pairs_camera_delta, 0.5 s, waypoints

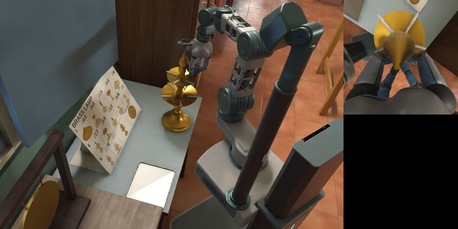R 96 -197 1449, -20 71 68, 44 -55 71, 7, tips 0 -17 158, 17 0 157, 0 9 154, -11 0 155. Base. Camera 1217, 7 -69 -72

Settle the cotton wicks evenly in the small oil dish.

position x=-1 y=+2 z=+4 rotation rx=+0.2 ry=-1.9 rz=-2.0 grip=-7 thumb thumb_x=+0 thumb_y=-1 thumb_z=+0 index index_x=+1 index_y=+0 index_z=+0 middle middle_x=+0 middle_y=-10 middle_z=-6 ring ring_x=+7 ring_y=+0 ring_z=-4 | base forward=+0 left=+0 turn_left=+0.0
